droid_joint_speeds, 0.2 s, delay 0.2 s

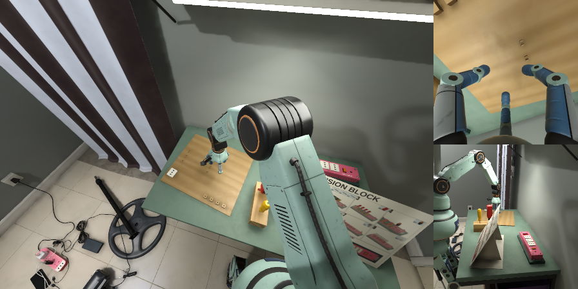R joints -38 51 90 -5 36 15, 435 341 87, 1 -1 -100, 89 45 0, 64, tips 0 -40 146, 35 20 146, -35 20 147. Torso joints 319. Base. Camera 40 231 803, 58 17 -79, 29 -96 0

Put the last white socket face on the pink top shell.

[-0.40, 0.29, -0.61, 0.02, 0.33, -0.58, 0.55, 0.000, 0.000, 0.000, 0.000, 0.000, 0.000, 0.000, 0.000, 0.000, 0.000, 0.000, 0.000, 0.00]
